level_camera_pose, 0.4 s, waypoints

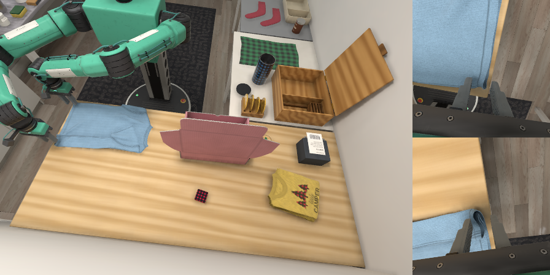R -664 846 399, 6 100 -1, -99 6 10, 31. L -638 846 616, 5 100 -5, -99 5 11, 32. Base. Camera 888, 6 89 46, 100 -7 0
R334711350506600499401506510031 L340711404505600495401505511032 B500500500

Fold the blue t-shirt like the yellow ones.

R334706349504600499400504508034 L342705403501600495401502511035
